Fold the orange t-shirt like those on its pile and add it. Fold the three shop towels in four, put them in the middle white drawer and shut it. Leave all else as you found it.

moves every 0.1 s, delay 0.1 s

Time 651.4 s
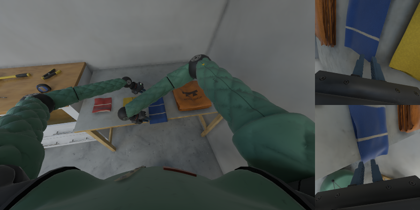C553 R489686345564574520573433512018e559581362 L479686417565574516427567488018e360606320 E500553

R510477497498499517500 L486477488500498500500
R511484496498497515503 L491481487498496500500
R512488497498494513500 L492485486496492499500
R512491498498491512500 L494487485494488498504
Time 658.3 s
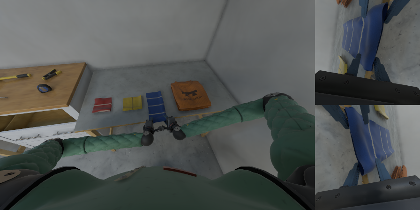C553 R519692355462550578492414551041e650606323 L494693350511550586508585449034e365652282 E500553

R501497498498500500500 L500496498498500500500e501498504
R500497498497500499490 L500496498498500500492e501498503
R500497498 L500497498498500499500e500498504
R500497498498500500490 L500497499498500499490e500498504
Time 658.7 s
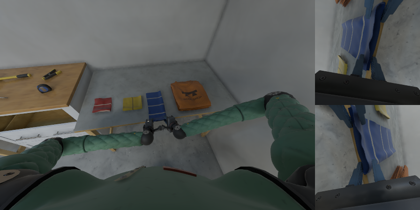C553 R519691354462553576491416554024e650605323 L494692349511553584508584446019e364651283 E500553

R500497498498500500500 L500497499498500500490
R500497498498500499492 L500497498498500500493
R500500497 L500498498499500500493
R500501497500500500495 L500500497500500500495
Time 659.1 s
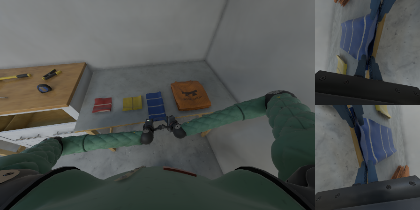C553 R519690353463555575490418556005e651603324 L494691349511556582509582444011e364650284 E500553

R500502497 L500502497500500500495
R500503497 L500502497500500500495
R500502497
hold
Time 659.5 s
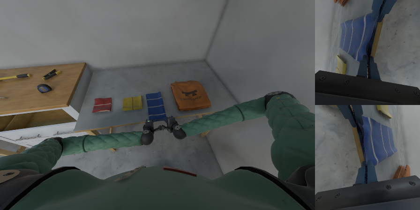C553 R519692353463555575491418556003e650604323 L494692348511555583509582444004e364651283 E500553

hold
hold
L500500499499500500490
hold
hold
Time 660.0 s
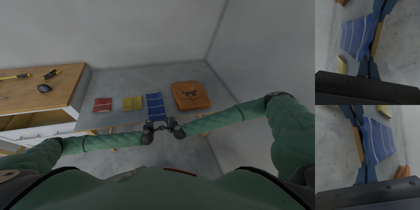C553 R519692353463555575491417556003e651605323 L494691349511555583509583444004e365651283 E500553

R500488503495502498500e496485511 L499489502495501498500
R499476507491504496500e494473519 L498477507491501497500
R497472514488505494500 L496473514488501497500
R496474518487504493500 L496476517486500498500
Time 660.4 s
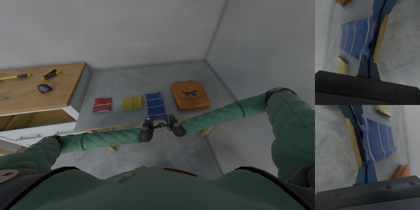C553 R519687354466560572490421561003e649599327 L494687350513560579510578439003e363648286 E500553

R496475519486503494500 L496476519485500498500
R497478518485502495500 L496477519485500498500
R497479518484501496500e488457520 L497478518484500497500
R497479518484500497500 L497479518484500497500
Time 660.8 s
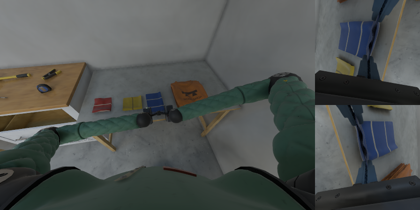C553 R518677362475576560487436576003e646584335 L492677358515575565512563424003e362641294 E500553

R497482517484500497500 L497482517484500498500
R498483517484500497500 L497483517484500498500
R498485516484500497500 L497485516484500497500e503483521
R497488516484500497500 L497488516484500497500
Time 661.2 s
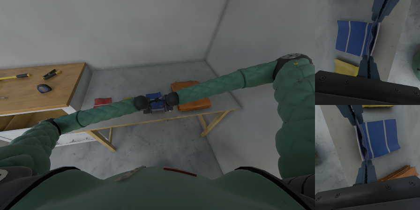C553 R517669370479589540485457589003e642567341 L491669366519587545514543411003e362633303 E500553

R497490516484500497500 L497490517485500498500
R497490517484500497500 L497491517484500498500
R498492516484500497500e481486512 L497492516484500498500
R498492517484500498500e481492512 L497493516484500497500
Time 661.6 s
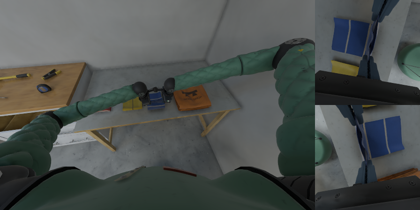C553 R515665377483597518483479596003e636556345 L490665373522595523516520403003e363628310 E500553

R497494516484500498500e481500511 L497494517485500497500
R498496517484500497500 L497496517484500498500
R498499516485500497500 L497498517484500498500
R498500518485501497500 L497500518484500498500
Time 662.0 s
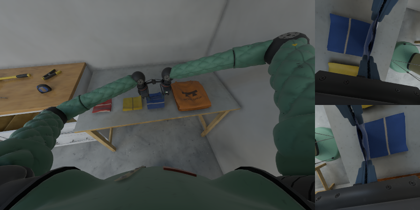C553 R514664385487599494483504598003e628554349 L489664381526597500516496401003e367625315 E500553

R497503518484500497500 L497503518485500498500
R497505518484500497500 L497505518485500497500
R497508518485500497500e465523514 L497507519484500497500
R497509519485500497500e464523512 L497509519485500498500
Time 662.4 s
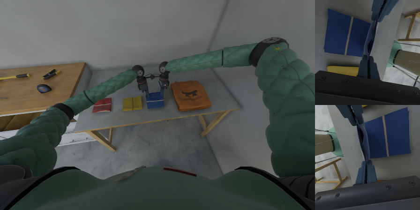C554 R512665393491595470484528595003e619560353 L487666389530593477515472405003e374625320 E500553

R497510519485500497500e462527511 L497510519486500498500
R498512518487500498500e459528511 L497512519487500498500
R497517519487500498500 L497517519486500499500
R497519521487500497500 L497519521487500499500
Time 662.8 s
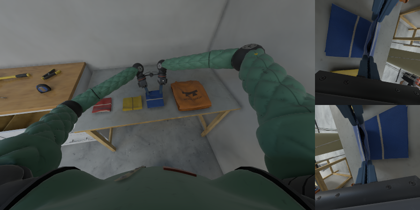C554 R511670401494586450485549586003e606568357 L486670397534584457514451414003e383626326 E500553

R498524520487500497500 L497522520488500498500
R498523519489500498500 L497522519489500498500
R497523519491500498500 L497523519491500499500
R498520517495499498500 L497521517494500500500
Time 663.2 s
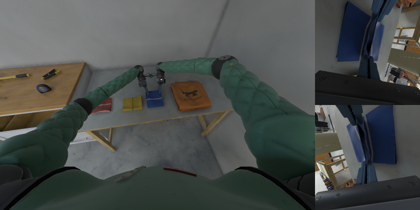C554 R509680411496575434487565575003e587583359 L484680407536573442512435425003e396628331 E500553

R499511508498499499500 L499511509
R501502501
hold
hold
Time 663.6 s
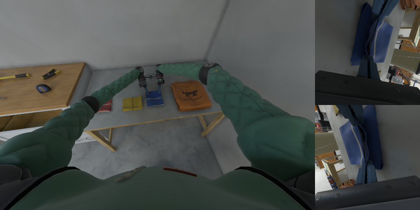C554 R509686415498571430488569571003e575590358 L484686411536570438511431429003e403628334 E500553

L500499499499500500500
L500500500
hold
hold
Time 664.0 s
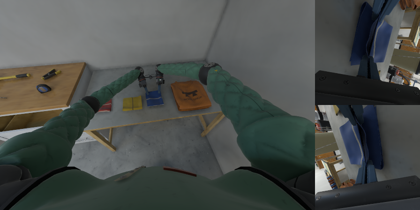C554 R509686416498572430488569571003e575590359 L483687412536569438511430429003e404628335 E500553

hold
R502500498 L501501499499500500500
R502502499 L501505499497500500500
R502502499 L501505499
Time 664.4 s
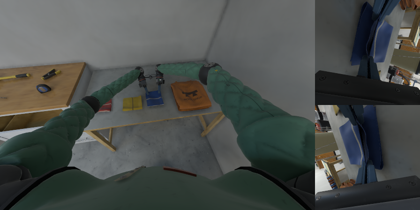C554 R509686416498572430488569571003e575590359 L483687412537569437511430430003e404628335 E500553

R501500499500500500514 L500502500499500500515
R501499498500500500504 L500499498499500500504
R502497497500500500507e483506500 L501497497500500500506
R502496496 L501497497
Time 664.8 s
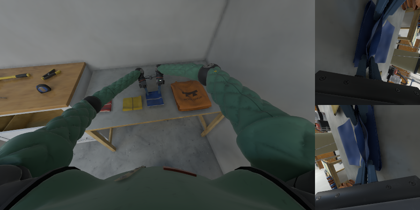C554 R509687416498571430488569571014e574591358 L483689412537567435511428432016e406628335 E500553

R501496497500500500506 L502497497500500500509
R501496497 L502496497
R502496497500500500512 L501496497
R501496502 L500496502
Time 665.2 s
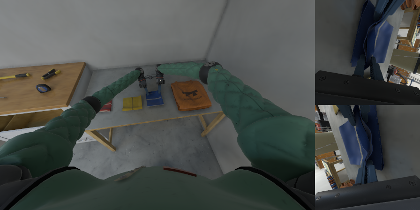C554 R509686415498571430488569571004e575589359 L484688411537567436511428432015e405628335 E500553

R499496508 L499495509
R498495512 L499495514
R498495514 L498495516500500500504
R499495515 L498496516e527483517
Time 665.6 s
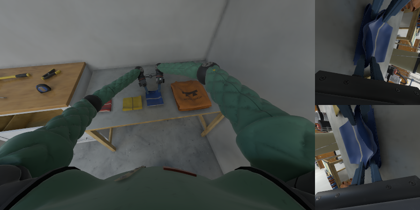C554 R508685419498571430488569571016e571590359 L483686415537567435511428432015e408627337 E500553

R499494513502500500500 L498493514502500501500e523483516
R501487509508500501500 L497485510508500502497
R503479505513500502500 L496479505513500502500
R504475504515500503500e526475504 L497475502515500503500
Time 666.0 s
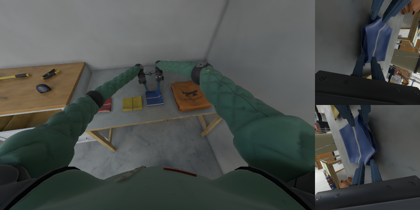C554 R507683425497574433487566574016e567588359 L482684421536570439512431428016e409622339 E500553

R502477503515500503500 L498476502515500503500
R502484502510500501500 L498485502509500501500
L499494501503500500500
hold
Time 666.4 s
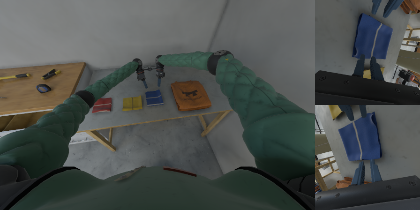C554 R508674428495586449485550586016e582575362 L480675423534582454514447416016e398619338 E500553

R500500500
hold
hold
hold
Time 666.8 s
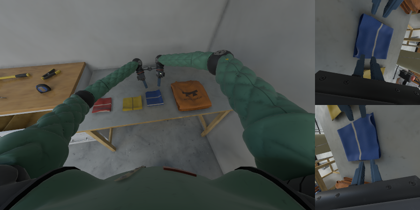C554 R508674427495586449486550586016e582575361 L480675423534582453514447416016e398619337 E500553

R502497497 L501498497
R503497498 L502497497
hold
R501498498 L502498499
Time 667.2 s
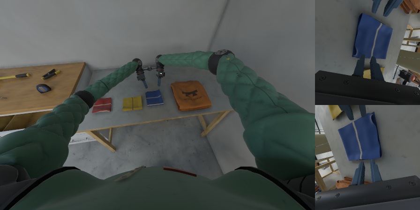C554 R508673427495586449486550586016e583575361 L480675422534582454514447416016e398620337 E500553

hold
hold
R500495492503500501504 L495490492507500501504
R498492485506500502507 L488483486513500502507
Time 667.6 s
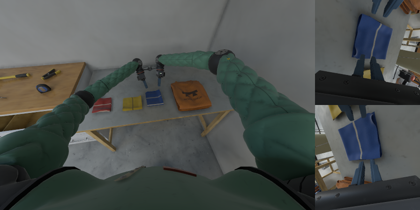C554 R508673427495586449486550586016e583575361 L480675422534582453514447416016e398620337 E500553

R498489481507500502500 L484479483516500503500
R497490481507500501504e512492498 L485481482516500502507
R498492483507500501500e507493500 L486483483515500502500
R498495484506500501503e508494498 L485485483515500502504
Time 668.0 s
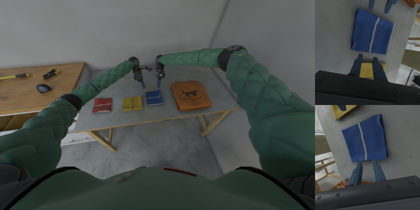C554 R507670420493590458485541590027e594569360 L474667416531591473515467407026e381618329 E500553

R498496485506500502500 L486486483515500502500
R498497484506500502503 L484488481515500503503
R498497484506500501500 L485487480515501503500e473493481
R497497485505500501503 L485488479515502503504e473492480
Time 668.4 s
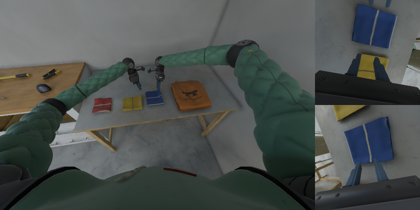C554 R506669414491594467484532594033e601564359 L468662409527596495516490402033e366616319 E500553

R497498485504500501500 L484489478515502503500
R497500484504500501503 L483490477515502502503
R498500485504500501500 L483490478514502502500
R498500486504500501503 L484491477514503503504
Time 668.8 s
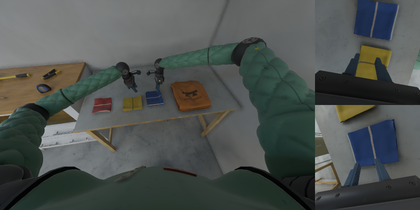C554 R504669408490596474483525596039e606561358 L460658400523596516513514402040e352613308 E500553

R498501487504500501500 L484492476515503503500
R497502486504500500503e497501501 L483491475516502503503
R497501486504500500500e497500501 L483492475515502503500
R497502486504500501500e497501501 L482493474515502503504
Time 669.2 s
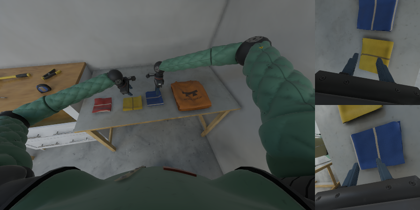C553 R503670402489597480483519597045e608559358 L453654390520591537508536407047e340609295 E500553

R498503487504500501500 L482494473515502503500
R498505487504500501505 L482495471515502503504
R498506487504500501500 L482496471515503503500
R497505488504500501500 L484496473514502503500
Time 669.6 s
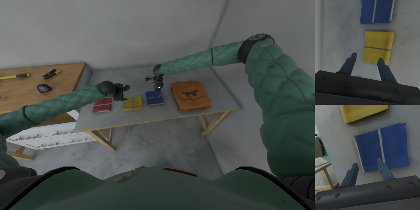C553 R501672397488598486483512598050e610558358 L445652379518581556504556417055e329604279 E500553

R498503493 L491498483509501501500
L497499494
hold
hold
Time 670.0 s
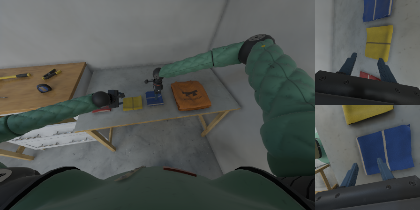C553 R501674395488599489483509598050e610558358 L440651372517573566501567426055e324600270 E500553

hold
hold
hold
hold
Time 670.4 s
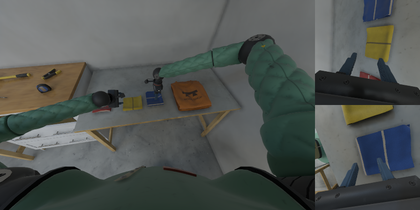C553 R500674394488599489483509598050e610558358 L440652372517573566501567426055e324600269 E500553

R501499499
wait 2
L501499499
hold
R501499499
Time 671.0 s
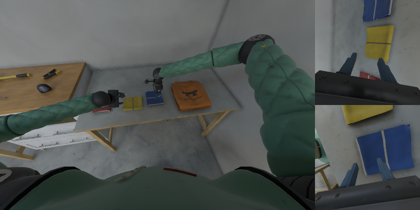C553 R500674395488599489483509598050e610558358 L440652372517573566501567426055e324600269 E500553

R502499499 B499501500
R503499500 B499502500
R504498499 B500502501
R504498500501501500500 B500503501
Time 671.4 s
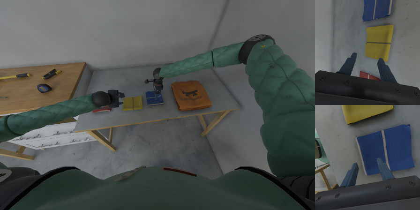C553 R501674395488599489483509598050e610558358 L440652372517573566501567426055e324600269 E500553

R505499500 B499503501
R505499500500500500500 B499504500
R506498500 B499504501
R507498500 B499504501
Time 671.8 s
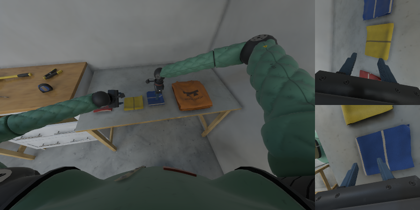C553 R503674395488599489484508598050e612558357 L440652372517573566501567426055e324600269 E500553

R508499500 B498505501
R508499500e500502500 B498506501
R508498500e500501500 B498506501
R509498501 B498507501
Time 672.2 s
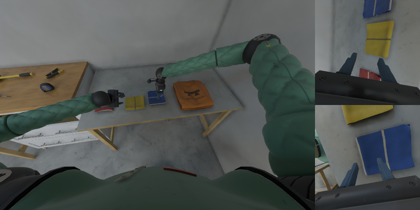C553 R506673396487599490484508598050e614557357 L440651372517573566501567426055e324600269 E500553

R511498501500501500500 B498508501
R511499501 B498508501
R511499501 B498508502
R511498501 B498508502
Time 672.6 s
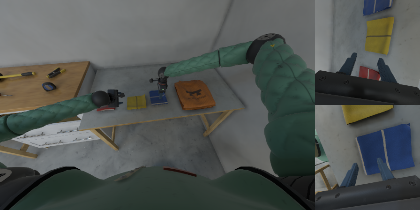C553 R510673397487599489485509598050e617557355 L440651372517573566501567426055e324600270 E500553

R512498501 B498509501
R513499502 B498509501
R513499502e502502499 B497510502
R514499502500501500500 B497511502
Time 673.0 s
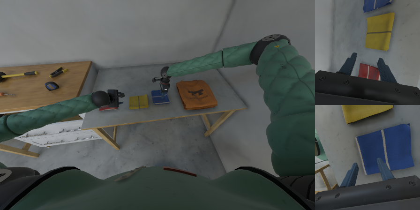C553 R515673398487599489485509598050e621557354 L440651372517573566501567426055e324600270 E500553

R514498501 B497511502
R515499501 B497511502
R515498502 B497511502
R516498502 B497512502
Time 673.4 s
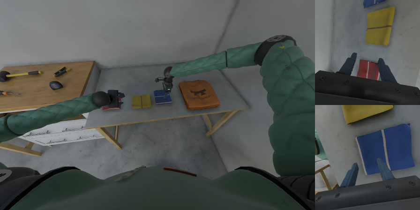C553 R521674399487599490486509599050e625557352 L440652372517573566501567426055e324600269 E500553

R517499502 B497512503
R517499502500501500500e504502498 B497513503
R517499502 B496513502
R517498502 B496513502
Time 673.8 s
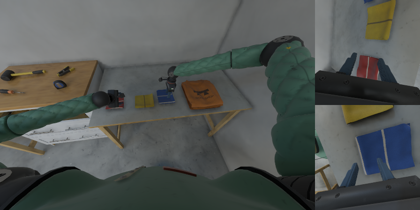C553 R527674400487599489486509599050e629556350 L439652372517573566501567426055e324600269 E500553

R519498502 B497514503
R519498502501501500500 B497514502
R518499503 B496514502
R519499502e505503497 B496515503
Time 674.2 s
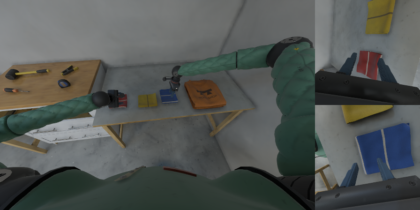C553 R535674402487599490487508599050e635556347 L439652372517573566501567426055e324600270 E500553

R519498502e505502497 B496515503
R520498502500501500500e505503497 B496515503
R521500502e506505496 B496515503
R521499502 B496515503
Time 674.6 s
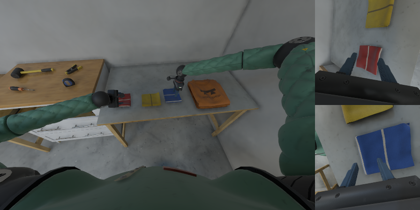C553 R543674403487599490488508599050e640556344 L439652372517573566501567426055e324600270 E500553

R521500502500501500500 B495516503
R521499502 B495516503
R521497502 B496516502
R521498503e505502497 B496516503
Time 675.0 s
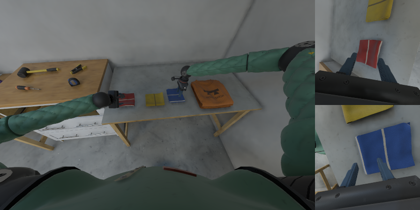C553 R552675404487599490489508599050e645557340 L439653372517573566501567426055e324601269 E500553

R521500503500501500500 Le503506506 B496517503
R522499502 B495517503
R522496503 B495517503
R523500501 B496517503
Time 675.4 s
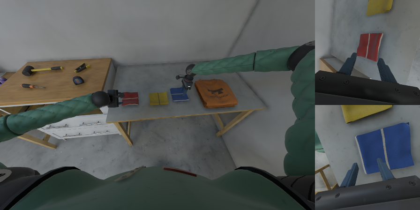C553 R561674406487599490490508599050e650555337 L439652372517573566501567426055e324600270 E500553

R523499502500501500500 B496517503
R522499502 B495516503
R522499502 B495517503
R523499502 B496518503
